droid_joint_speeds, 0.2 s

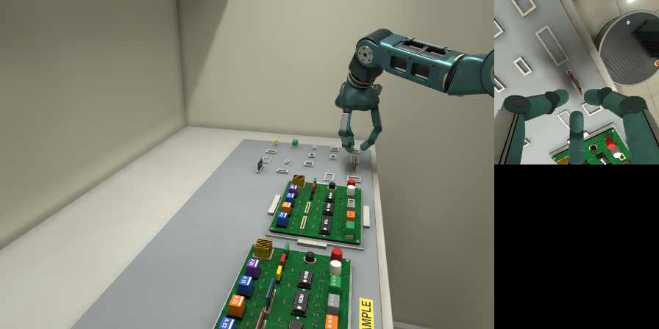R joints 52 10 91 -18 -67 -155, 304 -344 82, -6 2 -100, -24 97 4, 24, tips 0 -20 152, 17 10 152, -18 10 152. Torso joints 826. Base. Camera 560 524 388, 1 -92 -38, -100 -1 0

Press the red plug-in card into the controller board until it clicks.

[0.04, 0.04, -0.08, 0.02, 0.05, -0.09, 0.84, 0.000, 0.000, 0.000, 0.000, 0.000, 0.000, 0.000, 0.000, 0.000, 0.000, 0.000, 0.000, 0.00]
